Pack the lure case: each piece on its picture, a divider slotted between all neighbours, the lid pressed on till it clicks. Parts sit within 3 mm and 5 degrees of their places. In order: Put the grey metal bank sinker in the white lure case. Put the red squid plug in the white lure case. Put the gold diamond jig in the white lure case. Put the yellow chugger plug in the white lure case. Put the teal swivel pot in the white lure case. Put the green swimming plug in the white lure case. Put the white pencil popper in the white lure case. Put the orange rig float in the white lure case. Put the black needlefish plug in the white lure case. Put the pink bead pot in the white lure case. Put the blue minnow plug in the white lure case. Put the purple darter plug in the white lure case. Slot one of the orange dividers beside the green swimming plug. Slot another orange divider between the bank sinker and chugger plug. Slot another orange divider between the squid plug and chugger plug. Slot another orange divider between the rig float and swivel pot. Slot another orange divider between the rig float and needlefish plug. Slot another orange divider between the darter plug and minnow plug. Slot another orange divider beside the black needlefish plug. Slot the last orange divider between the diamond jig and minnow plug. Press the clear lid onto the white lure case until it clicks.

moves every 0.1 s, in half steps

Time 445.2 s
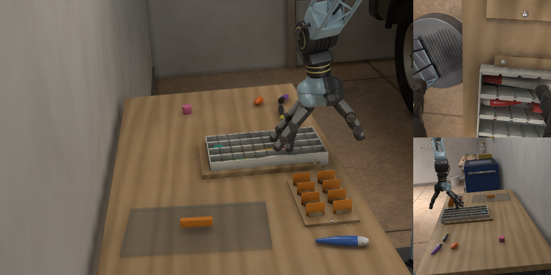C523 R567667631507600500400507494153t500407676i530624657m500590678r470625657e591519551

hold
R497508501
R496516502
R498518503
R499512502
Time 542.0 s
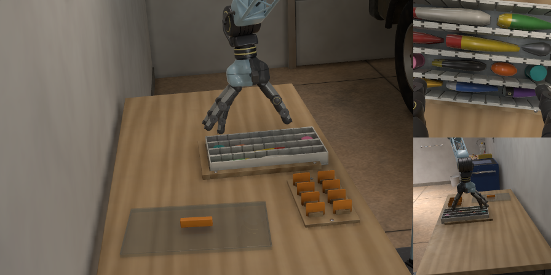C523 R521662658505598482400503491153t500407676i530624657m500590678r470624657e554530581

R440502522476508504500
R470500507486504503500
hold
hold
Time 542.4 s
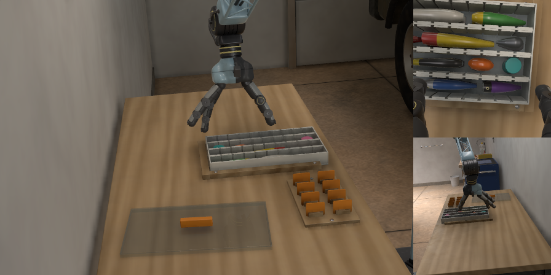C523 R513662660502596471400500494153t500407676i530624657m500591678r470624657e545530592

hold
R506500494507500500500
R512498484513500498500
R523496467525500497500e575534401
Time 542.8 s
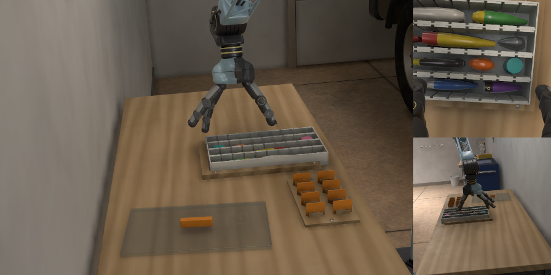C523 R514662659503597475400501494153t500407676i530624657m500591678r470624657e548529588

R531498458536498494500
R533506454536498494500
R525512464529500494500
R515522483517500496500
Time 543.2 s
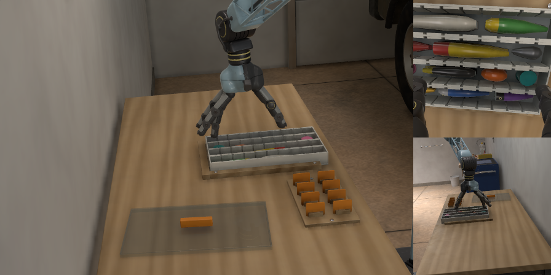C523 R520663652506600497400506494153t500407676i530624657m500591678r470624657e566536568

R505520491508498498500
R502512497
hold
hold
